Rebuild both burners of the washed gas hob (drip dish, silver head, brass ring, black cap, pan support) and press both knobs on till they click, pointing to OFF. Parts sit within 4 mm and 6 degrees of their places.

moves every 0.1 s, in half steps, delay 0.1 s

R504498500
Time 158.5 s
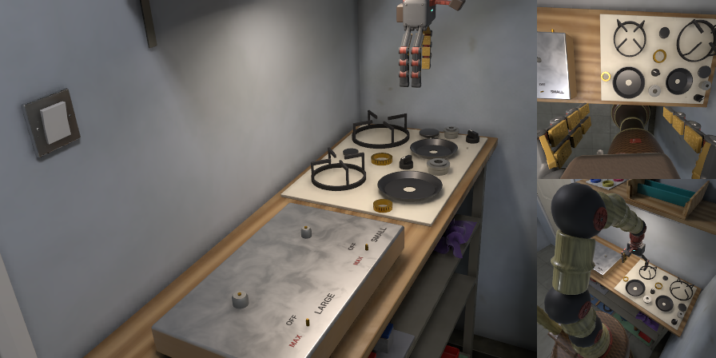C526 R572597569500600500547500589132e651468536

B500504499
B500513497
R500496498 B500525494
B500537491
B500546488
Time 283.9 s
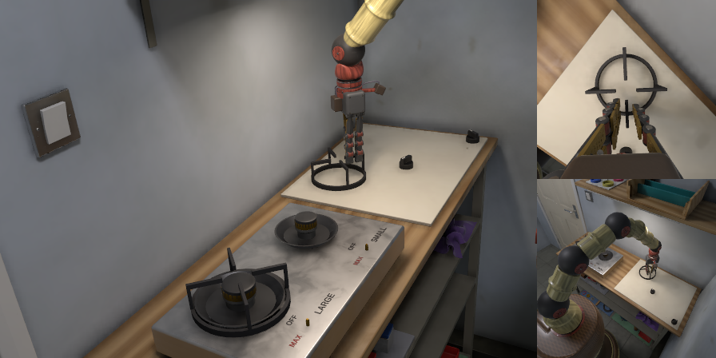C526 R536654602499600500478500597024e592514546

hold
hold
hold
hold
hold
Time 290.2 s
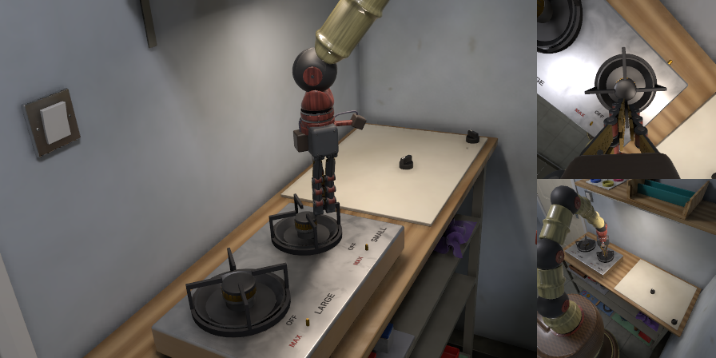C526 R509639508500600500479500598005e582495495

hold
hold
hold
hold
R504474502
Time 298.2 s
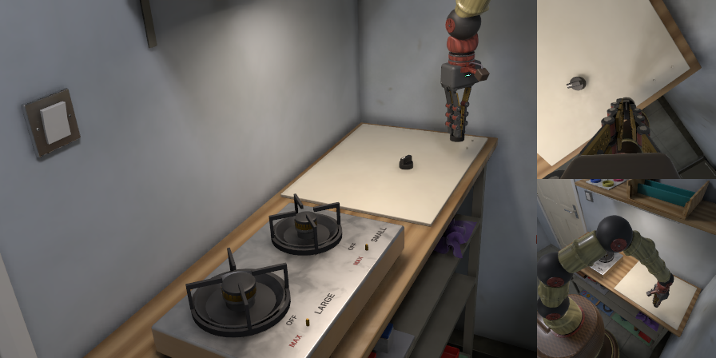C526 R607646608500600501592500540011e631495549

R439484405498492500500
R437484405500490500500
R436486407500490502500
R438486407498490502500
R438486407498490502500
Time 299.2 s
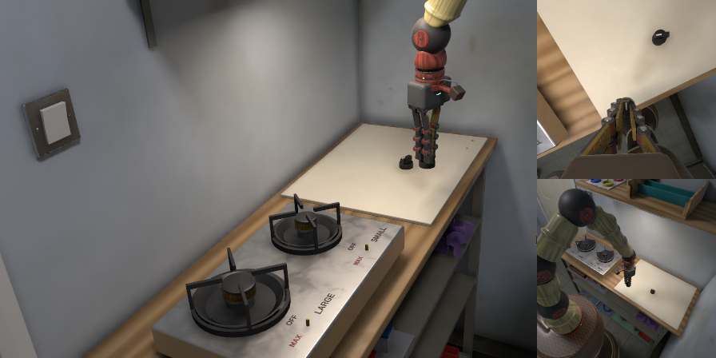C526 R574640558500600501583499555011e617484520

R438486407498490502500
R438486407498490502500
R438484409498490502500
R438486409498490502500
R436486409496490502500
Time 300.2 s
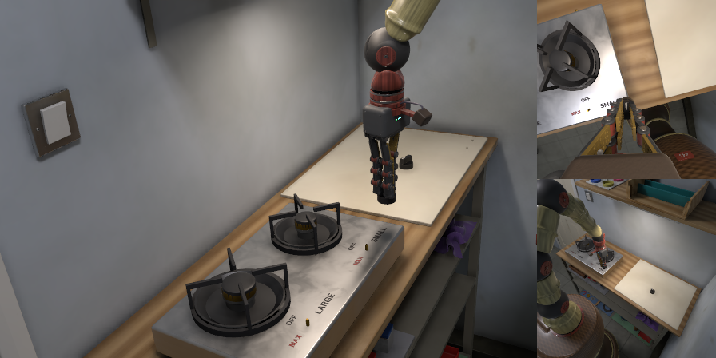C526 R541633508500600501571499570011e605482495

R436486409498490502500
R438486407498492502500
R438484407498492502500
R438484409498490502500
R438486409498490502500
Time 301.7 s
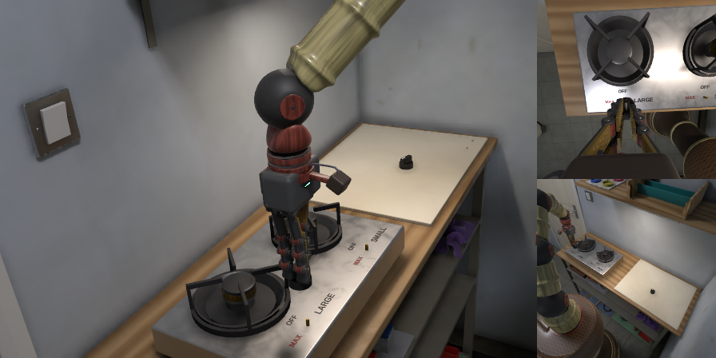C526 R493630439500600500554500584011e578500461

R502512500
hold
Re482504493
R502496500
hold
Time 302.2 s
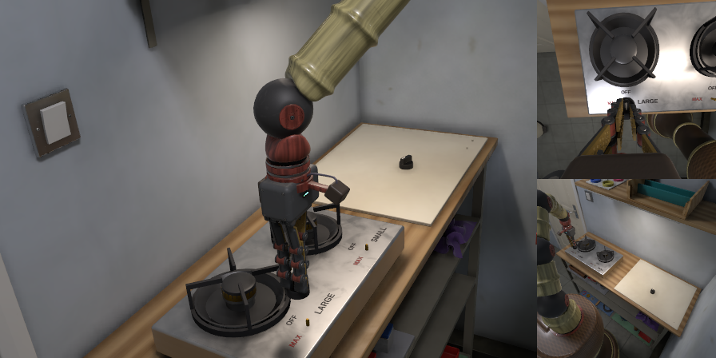C526 R493632438499600500554501584011e577502460

hold
hold
hold
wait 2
R512510495500498500500
R518526491
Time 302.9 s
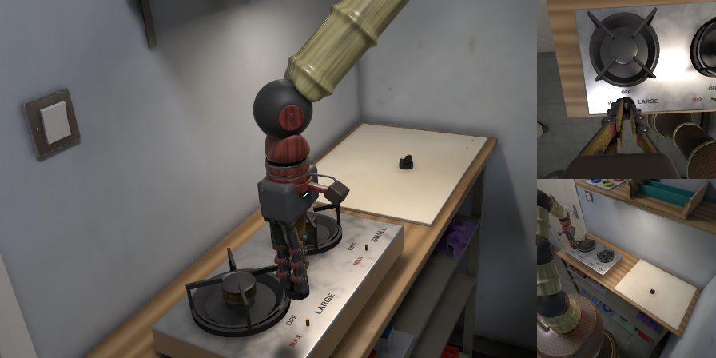C526 R493632438499600500554500584011e576502460

R520538491
R514538495
R508536498500500500500
R504530500
R504520500
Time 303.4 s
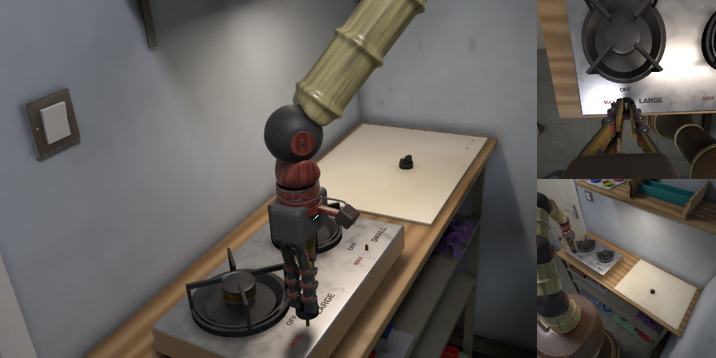C526 R496642436500600500553500585011e574505458

R504510500500500500500
hold
R504498502
hold
hold
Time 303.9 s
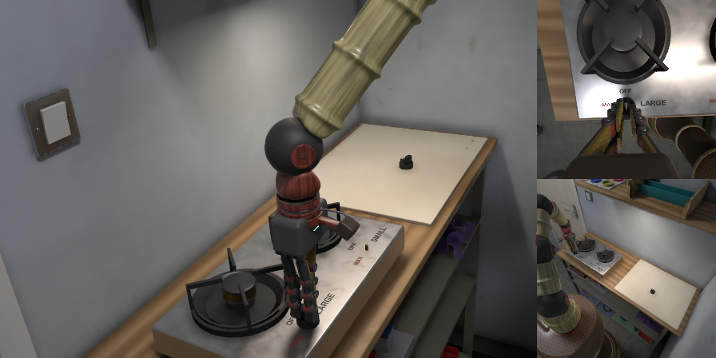C526 R496646436500600500553500585011e573507458

R504506500
R504516500
R504520502
R504522502
R506530502
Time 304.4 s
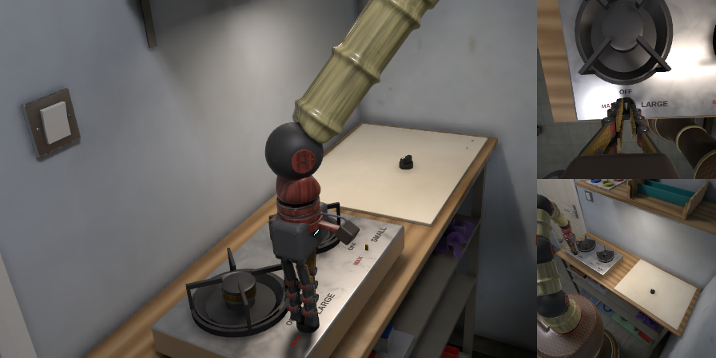C526 R496647436500600500553500585011e572509458

R506538502
R506540502
R506538502
R506528502
R506514502
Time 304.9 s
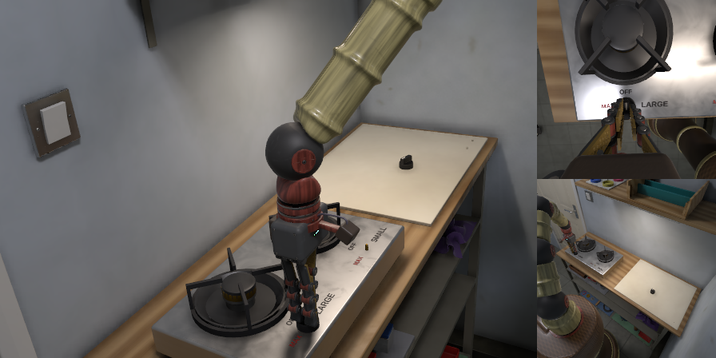C526 R496647436500600500553500585011e571510457

R506504502
R506496502
hold
R506494502
hold
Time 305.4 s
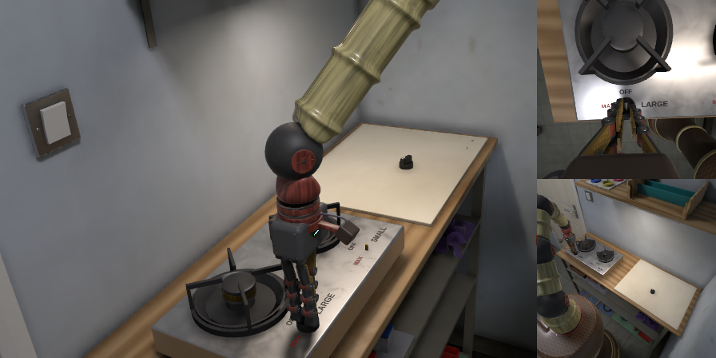C526 R496647436500600500553500585011e572509458

hold
R504494502502500500514
hold
hold
R504494502500500500500
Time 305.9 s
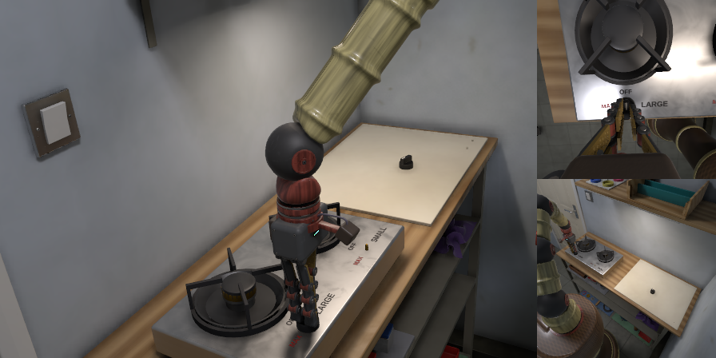C526 R496647436500600500553500585012e572508458

hold
hold
R502498498
hold
hold
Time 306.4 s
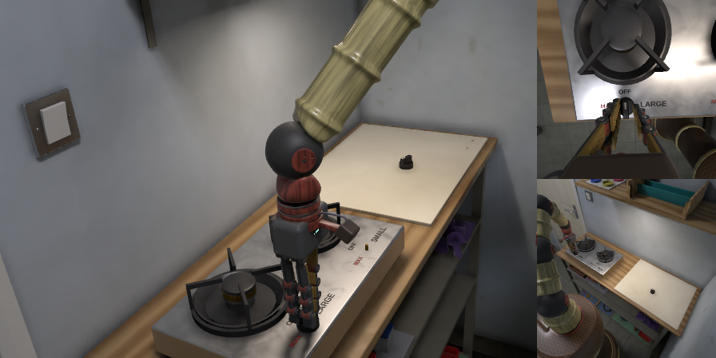C526 R496647436500600500553500585025e572508458

hold
R504474502
R506452508
R516440535500494500500
R533446566500488500500
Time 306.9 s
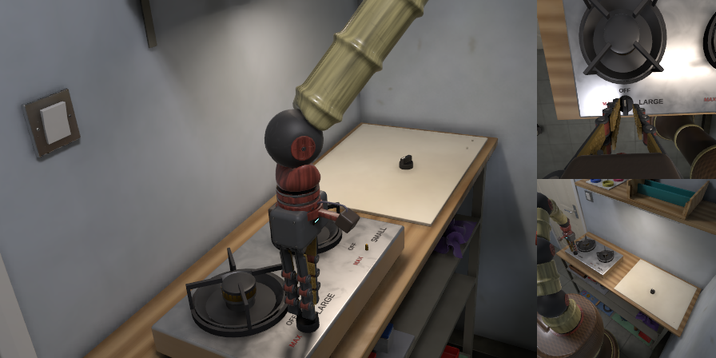C526 R496641437500600500553500585025e574505458

R544460590500484500500
R549478600500484500503
R551494605500482498500
R549500602502480498500
R549504602502480500500
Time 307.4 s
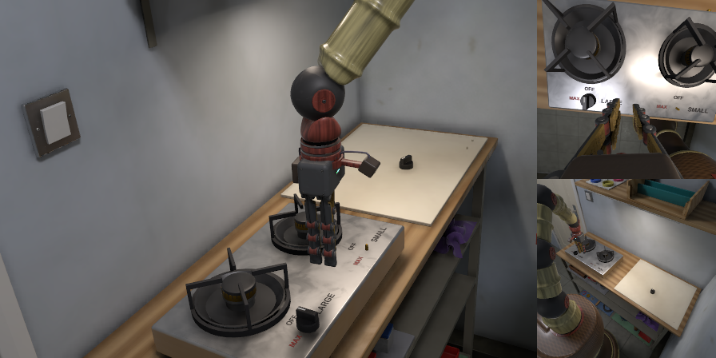C526 R508635462500600500539501592025e583494471

R551504603502480500500
R551504605502480500500
R551504607502478498500
R549504604502478498500
R549504604502478500500
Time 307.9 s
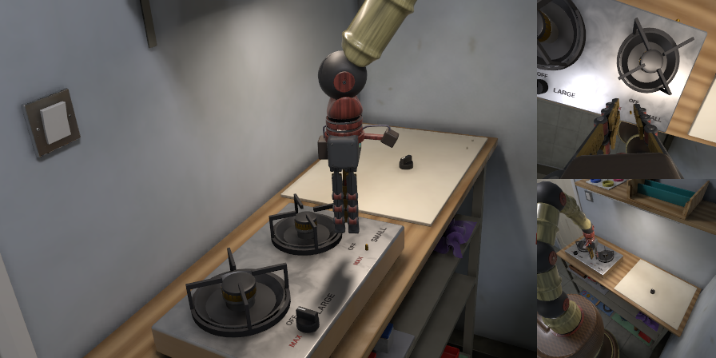C526 R520637490500600500521500598028e589489484

R551506605502476500500
R551504605502476500500
R551504605502476500500
R549504604502476500500
R549506604502476498500
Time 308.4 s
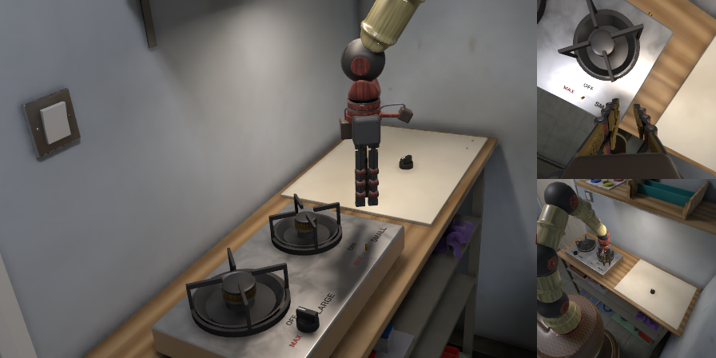C526 R533639518499600500499500600028e595487498

R549506604502476498500
R549504604502476500500
R551504607502478500500
R551504607502478500500
R551506605502476498500
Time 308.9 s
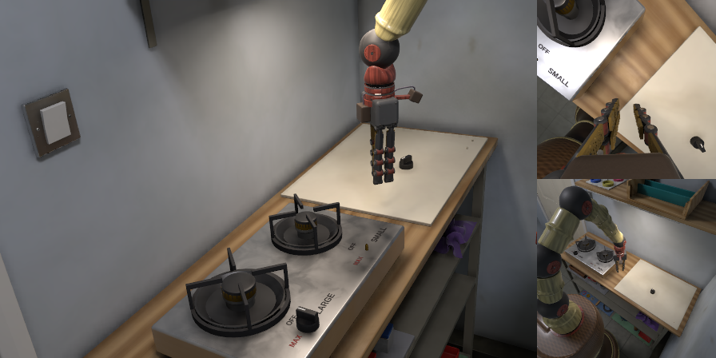C526 R546641546499600499478500597028e601488513

R549504604502476498500
R547504606502478500500
R549504606502480500500
R549506606502480500500
R549506604502480500500
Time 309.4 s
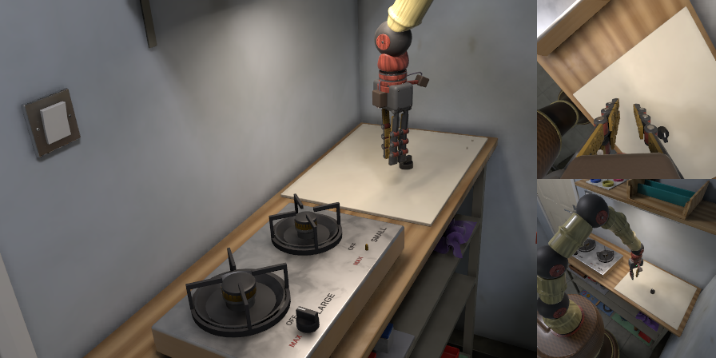C526 R558643574499600499458501591028e606492528

R549508604502480500500
R547512604502482498500
R545516600502484498500
R540520586504486500500
R533526568504488500500
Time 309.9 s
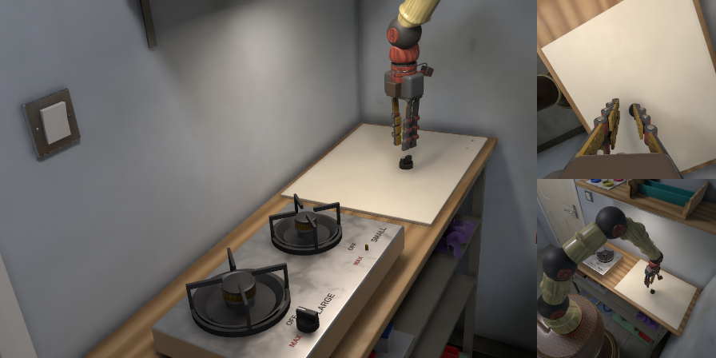C526 R571647601499600499443501582028e611499544

R518528539
R507526514
R500514502
hold
hold
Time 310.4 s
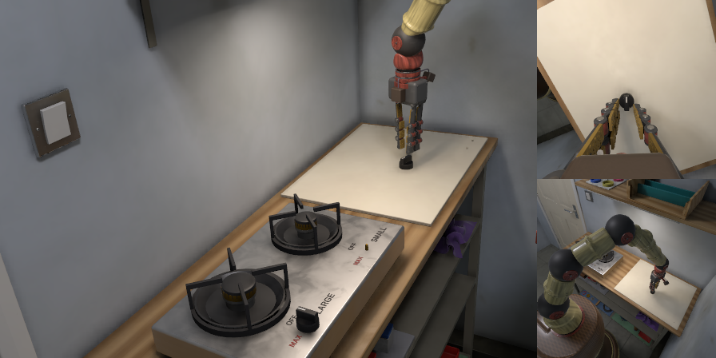C526 R574653609499600500440500580028e612505551

hold
hold
hold
R498496496
R498496494
hold
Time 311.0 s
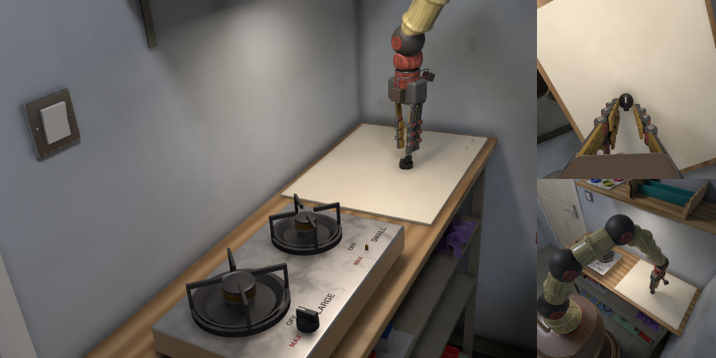C526 R574653609499600500440500580028e612505551

hold
hold
R500510496500498500500
R500524496500496500500
R500534496
R500532498500498500500
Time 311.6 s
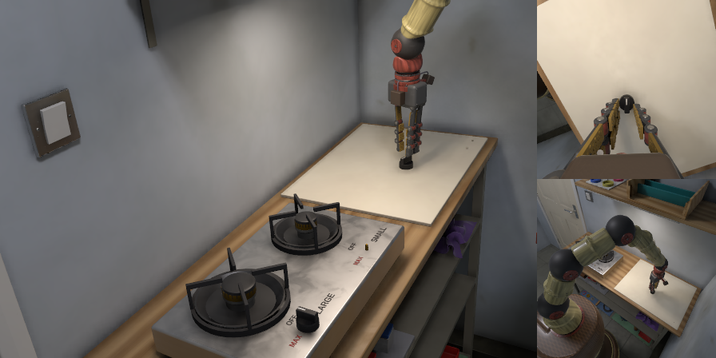C526 R574656608500600500439500579028e611507552

R500524496
R500514496
R502506496
hold
R502500498500500500490
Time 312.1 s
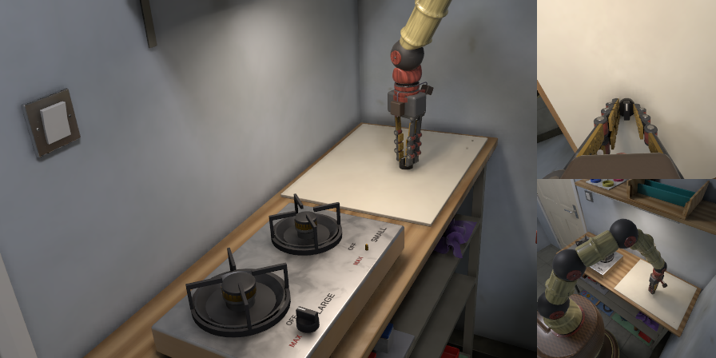C526 R574662608500600500438500579028e609511554

R500500498500500500472
hold
hold
hold
hold
hold
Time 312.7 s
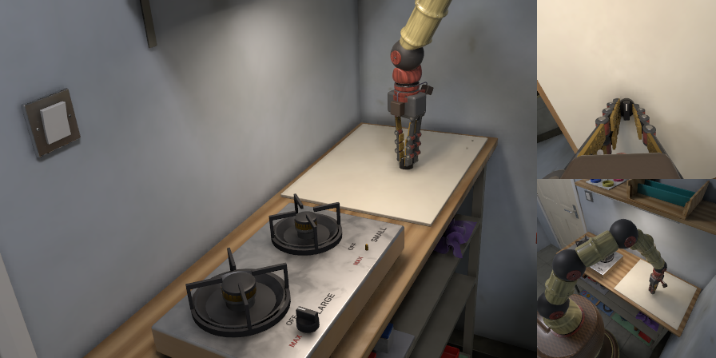C526 R574662609500600500438500579021e609511554

hold
hold
hold
hold
hold
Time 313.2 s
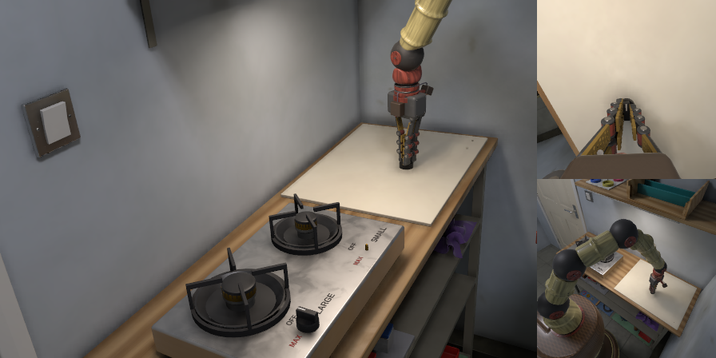C526 R574663608500600500438500579011e609511554

hold
hold
R500474494500502500500
R495452484500504500500
R482434457500512500500
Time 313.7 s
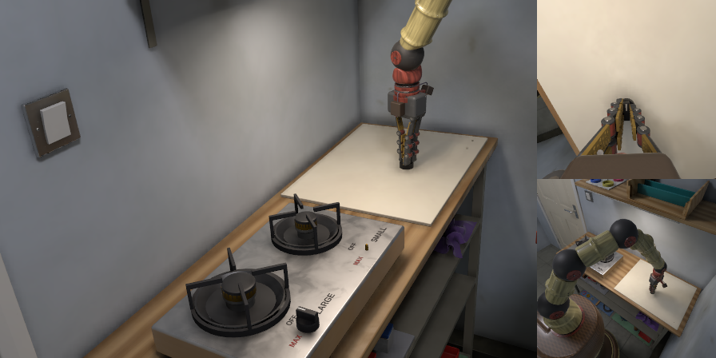C526 R574661608500600500439500579011e610510553

R472436427500520498500
R462444408500524500500
R459456400498526500500
R457466396498530500500
R457472396498532500500
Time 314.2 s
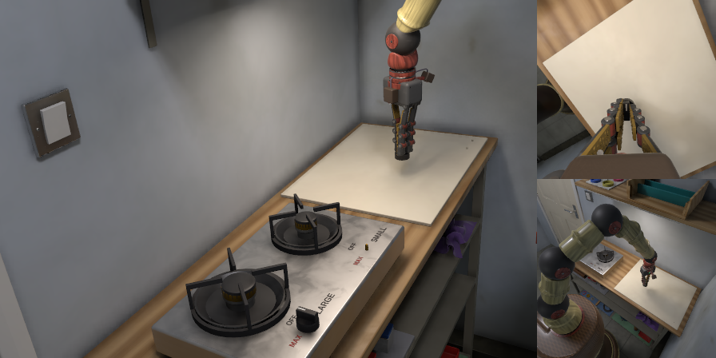C526 R566647589500600501453499588011e609497538

R457474394498532500500
R457474394498532500500
R457474394498534502500
R457474394498536502500
R457474396498536500500
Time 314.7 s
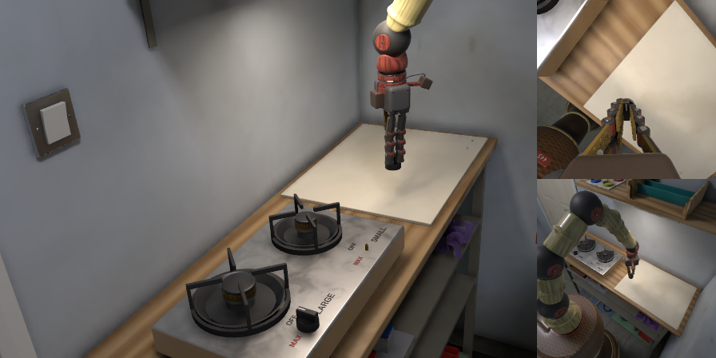C526 R555640562500600501482499598011e606489521

R457476396498534500500
R457476396498534502500
R459476394498534502500
R459474396498534502500
R459474396496534500500
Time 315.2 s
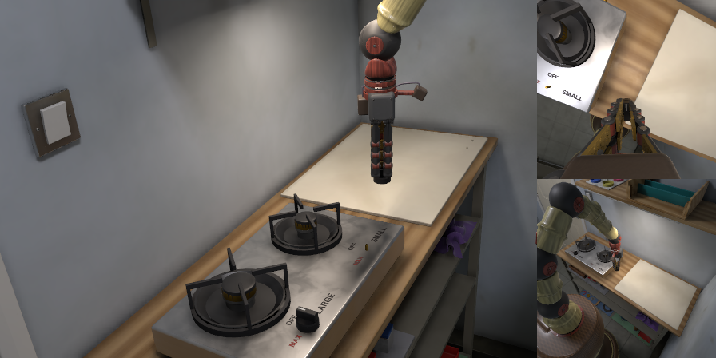C526 R543634534500600501514499599011e604484505

R457476396496532500500
R455476396498530500500
R455480396498528502500
R459484398498528502500
R464496408498524502500
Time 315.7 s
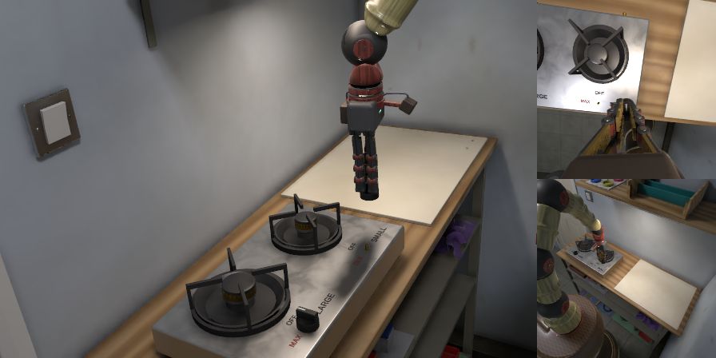C526 R531629506500600501541499591011e601482492

R470506424498518502500
R482516455
R493520482498504500500
R500514498
hold
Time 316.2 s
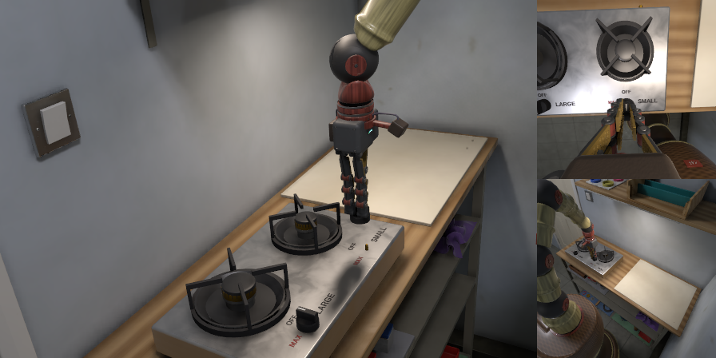C526 R525632489500600500553499585011e596485485

R502496500
hold
hold
hold
R504498504
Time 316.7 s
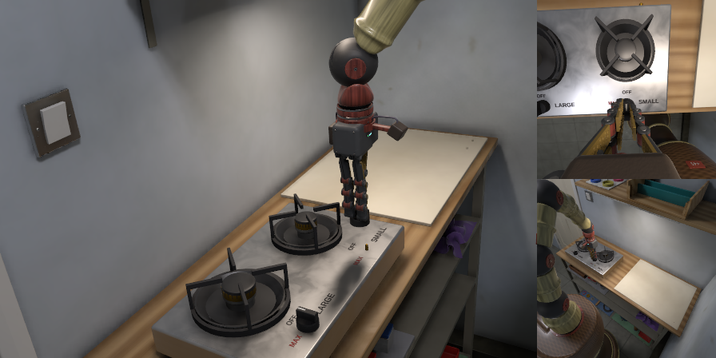C526 R525632489500600500554500584011e595486485

Re486494503
hold
hold
hold
hold
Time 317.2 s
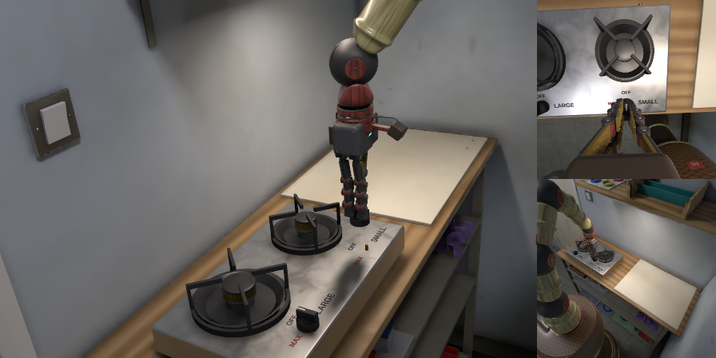C526 R525633489500600500554500584011e595485485

hold
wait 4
R512510497
R518526493
R518538493
R512540495
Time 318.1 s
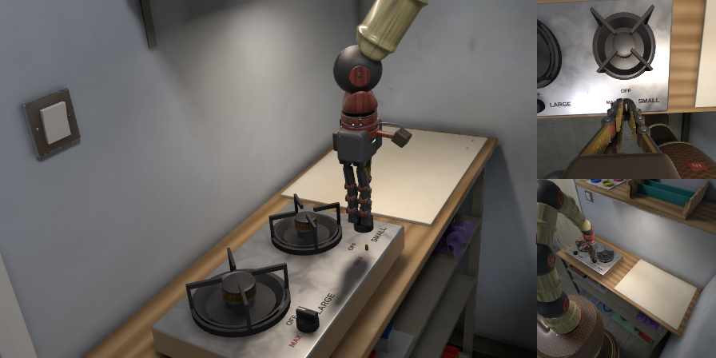C526 R527636488500600500554500584011e594486485

R506536498500500502500
R504528500
R504518500
R504510500
hold
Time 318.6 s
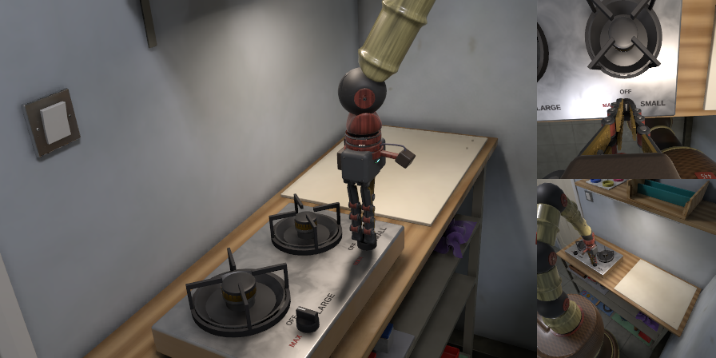C526 R528645488500600500554500584011e589491485

hold
hold
R502498502
hold
R504506500
R504514500
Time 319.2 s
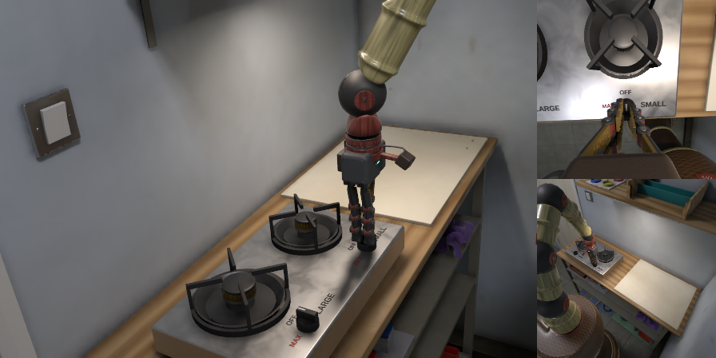C526 R528646488500600500554500584011e589491485

R504520500
R504522500
R504530500
R504538500
R504540502
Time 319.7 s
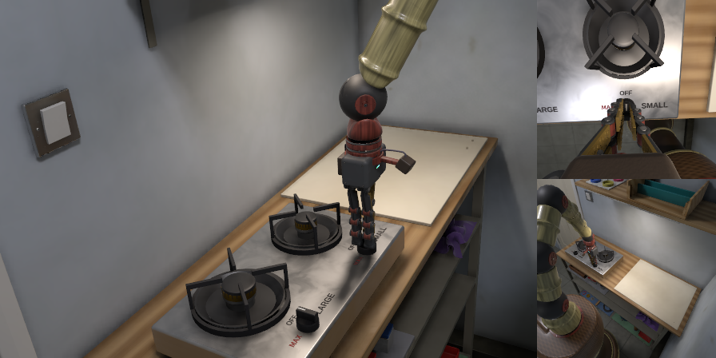C526 R528648488500600500554500584011e587493485

R504538502
R504526502
R504514500
R504504500
R504496502
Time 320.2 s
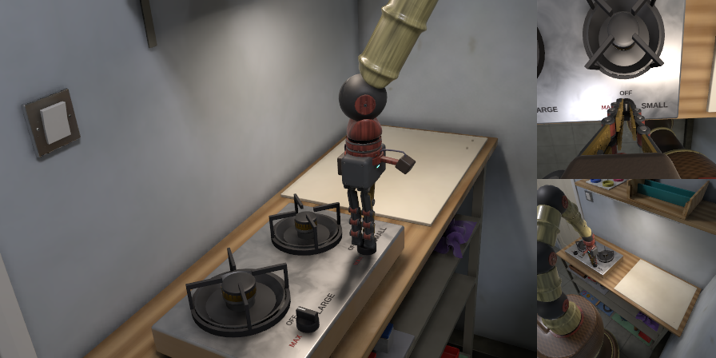C526 R528648488500600500554500584011e587493485

R504494502
hold
hold
R504494500500500500514
hold
hold
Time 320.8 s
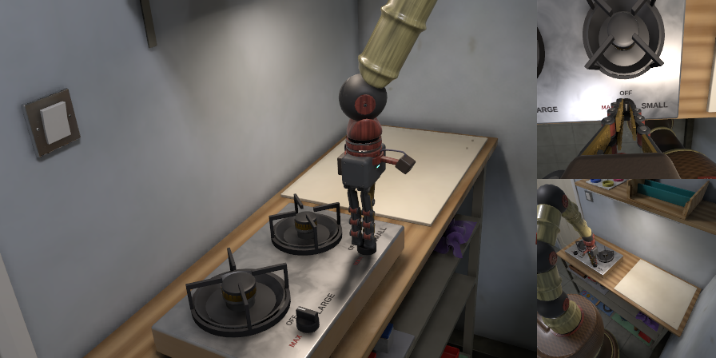C526 R528648488500600500554500584011e588492485

hold
hold
hold
hold
hold
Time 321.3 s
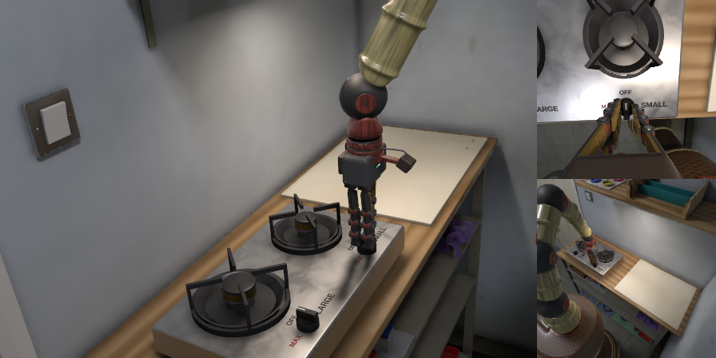C526 R528647488500600500554500584025e588492485

hold
hold
R504476502
R502450500
R500422494
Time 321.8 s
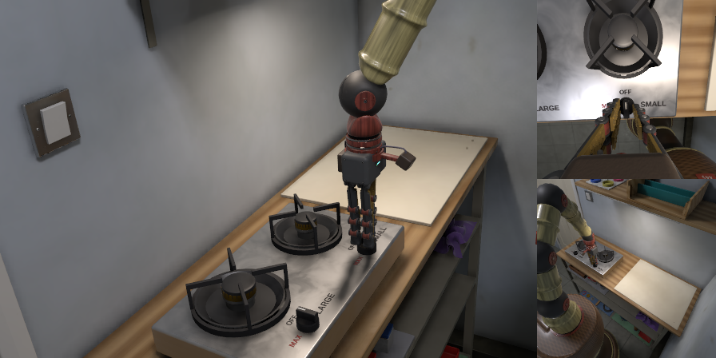C526 R528644488500600500554500584025e589491485

R501406482500500500540
R500408460500500500540
R495418440500500500540
R495438432498500498540
R493454438498500498540
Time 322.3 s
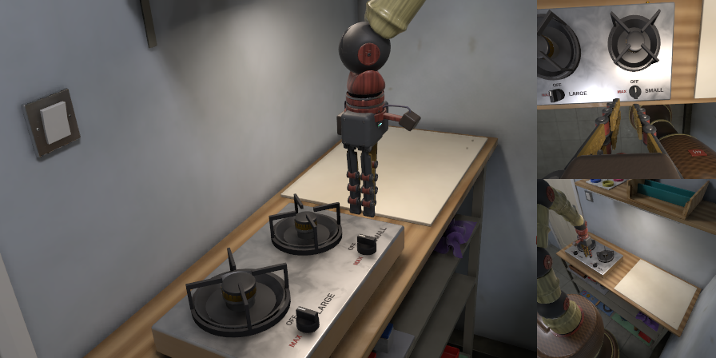C526 R527623478499600500554500584026e601481481

R496472454498500498540
R499480470500500500540
R503488486500500500540
R504492496498500500540
R504496500498500500540
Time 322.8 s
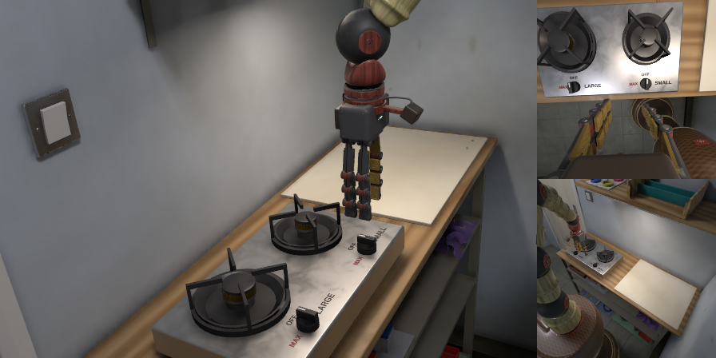C526 R526617469500600500554500584066e604478477

R502498500500500500540
R502498500500500500540
R502498500500500500540
R504496500500500502535
R504496500
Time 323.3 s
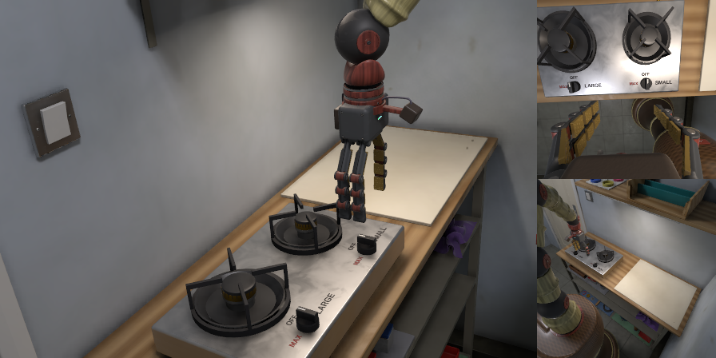C526 R526617469500600500554500584110e604479477

hold
hold
hold
hold
hold
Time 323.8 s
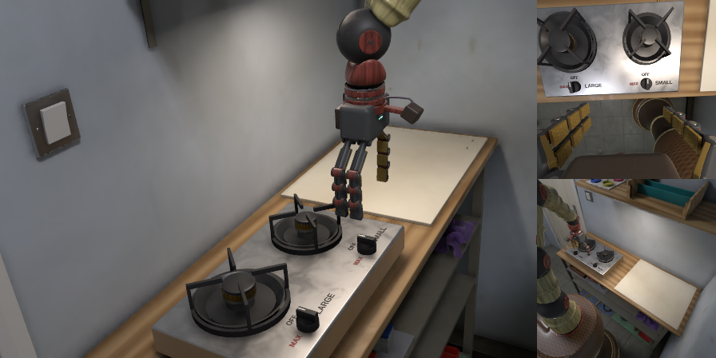C526 R526617469500600500554500584132e604478477

hold
hold
hold
hold
hold
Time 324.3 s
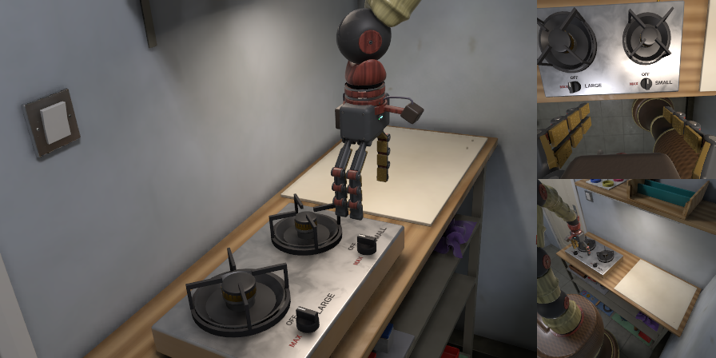C526 R526617469500600500554500584132e604478477

done
